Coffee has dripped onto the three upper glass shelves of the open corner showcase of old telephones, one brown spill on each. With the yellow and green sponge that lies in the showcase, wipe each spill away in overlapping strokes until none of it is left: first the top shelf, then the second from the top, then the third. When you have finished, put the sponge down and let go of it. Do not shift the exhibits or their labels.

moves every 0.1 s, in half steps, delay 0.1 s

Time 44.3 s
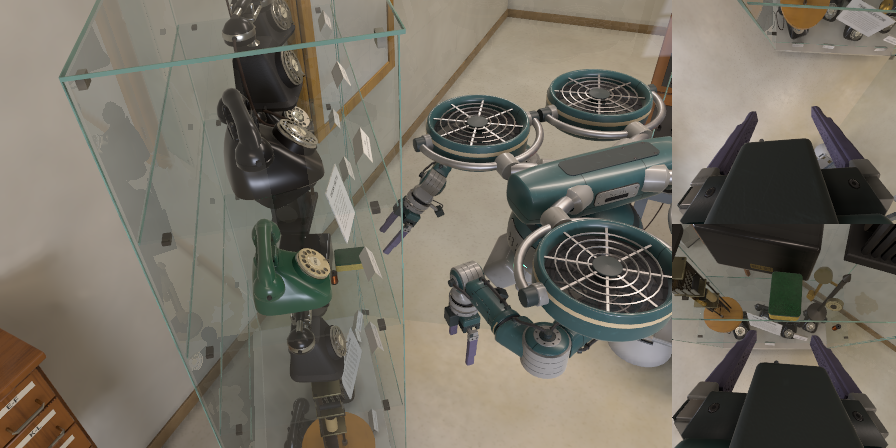C541 R510788560443582496493500600080e579722603 L551784462500600500472500596080e578722414

done
